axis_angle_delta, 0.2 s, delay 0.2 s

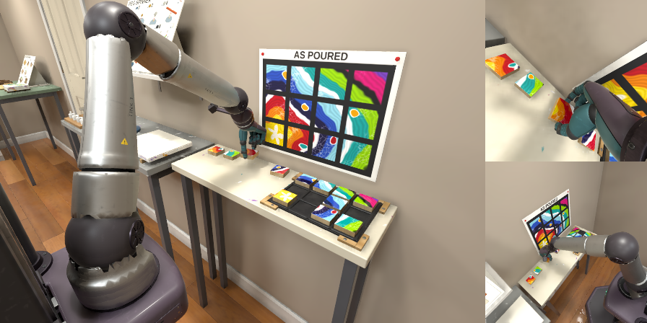R 604 166 56, -1 0 -100, 97 24 -1, 29, tips 15 16 124, 15 76 125, 7 43 64, -10 41 57, -22 40 52. Base. Camera -20 -402 437, 64 62 -45, 69 -73 -2

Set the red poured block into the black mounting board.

position: -1.7 -8.8 0.9; rotation: 0.02 -0.01 1.00 30.5; gripper: 1.4; thumb: 0.1 1.3 -0.2; index: 0.1 -1.3 -0.2; middle: 0.0 0.1 -0.1; ring: 0.0 0.0 -0.1; little: 0.0 0.0 -0.1
base: 0.0 0.0 0.0
